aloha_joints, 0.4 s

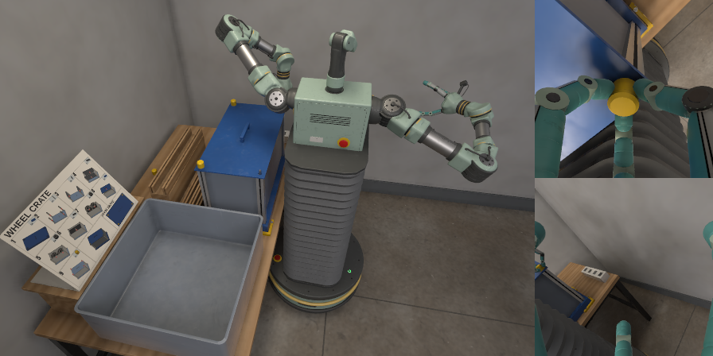R joints 122 123 -112 119 -50 60 -112, 332 -413 1102, 70 70 -13, 27 -43 -86, 142, tips 0 -82 146, 71 41 146, -71 41 146. L joints -36 135 33 141 -91 69 35, 301 254 997, -7 4 -100, 96 -29 -8, 20, tips 0 18 145, 15 -9 144, -16 -9 144. Torso joints 356. Base. Camera -1164 -36 1892, 71 18 -68, 23 -97 -3
[-0.636, 2.355, 0.578, 2.464, -1.580, 1.210, 0.617, 0.14, 0.000, 0.018, 0.145, 0.015, -0.009, 0.144, -0.016, -0.009, 0.144, 2.134, 2.153, -1.947, 2.082, -0.869, 1.053, -1.958, 1.00, 0.000, -0.082, 0.146, 0.071, 0.041, 0.146, -0.071, 0.041, 0.146, 0.356, 0.000, 0.000, 0.000]

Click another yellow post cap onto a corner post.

[-0.631, 2.355, 0.578, 2.463, -1.574, 1.213, 0.612, 0.05, 0.000, 0.019, 0.145, 0.015, -0.009, 0.146, -0.016, -0.009, 0.145, 2.134, 2.153, -1.946, 2.082, -0.869, 1.053, -1.958, 1.00, 0.000, -0.083, 0.147, 0.071, 0.041, 0.147, -0.071, 0.041, 0.146, 0.355, 0.000, 0.000, 0.000]
